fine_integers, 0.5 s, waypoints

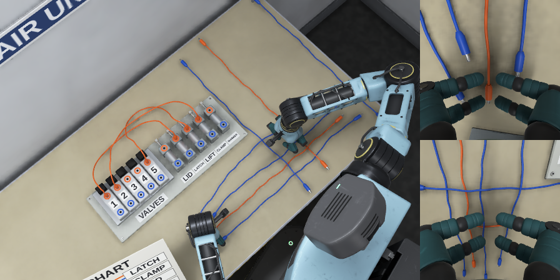R 331 -273 80, 0 1 -100, 97 -24 0, 13, tips 19 -14 109, 19 15 109, -19 14 109, -19 -14 109. L 373 117 14, 0 -2 -100, -97 25 0, 13, tips 19 14 109, 19 -15 109, -19 -14 109, -19 14 109. Base. Camera 155 286 1703, 22 -25 -94, -82 -57 -4
33118,-27281,8032,-24691,-19302,-138,1308,1858,-1430,10927,1857,1498,10902,-1857,1416,10937,-1857,-1400,10938,37310,11734,1431,19076,-24727,256,1311,1857,1432,10918,1857,-1499,10916,-1857,-1412,10928,-1857,1431,10919,0,0,0

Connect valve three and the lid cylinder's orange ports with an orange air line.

33113,-27732,7889,-24654,-19261,-231,1302,1858,-1483,10943,1857,1508,10911,-1857,1449,10964,-1857,-1461,10957,37313,11311,1488,19108,-24768,169,1298,1857,1499,10903,1857,-1503,10929,-1857,-1453,10926,-1857,1481,10929,-31,-141,-17
